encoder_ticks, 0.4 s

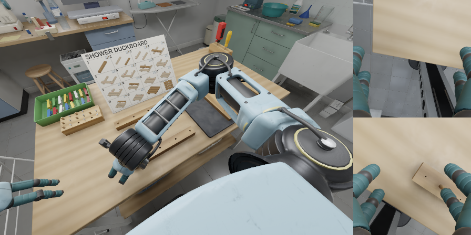R joints 87 22 -99 131 -122 79 -11, 333 29 87, 32 22 -92, 56 -83 0, 78, tips 19 -47 131, 19 47 131, -19 47 131, -19 -47 131. L joints 98 83 -92 138 -85 93 -23, 329 272 153, 0 0 -100, 20 -98 0, 112, tips 19 66 131, 19 -66 131, -19 -66 131, -19 66 131. Torso joints 737. Base. Head -32 53. Camera 116 -38 549, 51 -33 -80, -54 -84 0
3040,2303,918,3540,665,2944,1922,78,19,-47,131,19,47,131,-19,47,131,-19,-47,131,3167,2992,1003,3622,1084,3111,1787,112,19,66,131,19,-66,131,-19,-66,131,-19,66,131,737,0,0,2048,1679,2646

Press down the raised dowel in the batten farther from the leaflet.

3016,2302,885,3526,623,2922,1919,78,19,-47,132,19,47,132,-19,46,132,-19,-47,131,3166,2990,1003,3619,1083,3111,1786,112,19,66,131,19,-66,131,-19,-66,131,-19,66,131,737,0,0,2048,1679,2646
